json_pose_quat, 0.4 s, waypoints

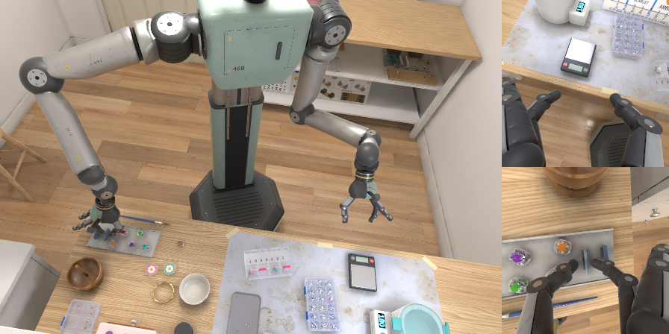R 339 -567 37, 17 -24 -95, -41 -90 15, 18, tips 0 -19 145, 23 99 132, 0 16 146, -23 102 130. L 521 299 148, 59 -11 -80, -17 -98 1, 75, tips 0 48 145, 23 -102 130, 0 -45 146, -23 -102 130. Base. Camera 910 -250 1159, -54 19 -82, 23 97 7
{"right": {"position": [0.339, -0.567, 0.037], "rotation": [0.102, 0.968, -0.201, 0.111], "gripper": 0.018, "thumb": [0.000, -0.019, 0.145], "index": [0.023, 0.099, 0.132], "middle": [0.000, 0.016, 0.146], "ring": [-0.023, 0.102, 0.130]}, "left": {"position": [0.521, 0.299, 0.148], "rotation": [0.031, 0.946, -0.081, 0.312], "gripper": 0.075, "thumb": [0.000, 0.048, 0.145], "index": [0.023, -0.102, 0.130], "middle": [0.000, -0.045, 0.146], "ring": [-0.023, -0.102, 0.130]}, "base": [0.000, 0.000, 0.000]}

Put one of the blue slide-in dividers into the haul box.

{"right": {"position": [0.339, -0.567, 0.031], "gripper": 0.011, "thumb": [0.000, -0.017, 0.145], "index": [0.023, 0.102, 0.129], "middle": [0.000, 0.015, 0.146], "ring": [-0.023, 0.103, 0.129]}, "left": {"thumb": [0.000, 0.047, 0.145], "index": [0.023, -0.103, 0.129], "ring": [-0.023, -0.103, 0.129]}}
